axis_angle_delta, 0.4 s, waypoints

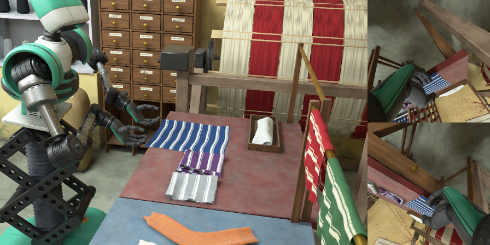R 412 -46 835, 97 -17 18, 19 3 -98, 29, tips 15 25 124, 21 69 125, 4 69 125, -13 70 121, -28 71 109. L 446 191 839, 98 -10 16, -15 8 98, 29, tips 15 -25 124, 21 -69 125, 4 -69 125, -12 -70 121, -27 -71 109. Base. Camera 626 -1509 1513, -3 92 -39, 100 5 3

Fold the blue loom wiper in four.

right position: -0.7 0.1 -0.2; rotation: 0.95 -0.12 -0.30 25.0; thumb: 0.0 0.0 0.0; index: 0.0 0.0 0.0; middle: 0.0 0.0 0.0; ring: 0.0 0.0 0.0; little: 0.0 0.0 0.0
left position: -0.6 0.1 -0.1; rotation: -0.94 0.13 0.33 25.1; gripper: 3.0; thumb: 0.0 0.0 0.0; index: 0.0 0.0 0.0; middle: 0.0 0.0 0.0; ring: 0.0 0.0 0.0; little: 0.0 0.0 0.0
